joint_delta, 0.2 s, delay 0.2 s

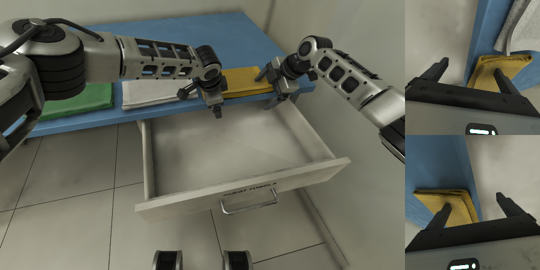R joints 61 29 -53 55 71 -69 -91, 634 -213 803, 30 33 -89, -90 -20 -38, 104. L joints 87 1 -112 60 79 -49 -13, 595 -42 802, 41 -17 -89, 90 20 38, 105. Torso joints 356. Base. Head 0 52. Camera 115 0 1222, 62 0 -79, 0 -100 0

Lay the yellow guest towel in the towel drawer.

R495507501513500497506499 L501504500510499498507499 B500500500
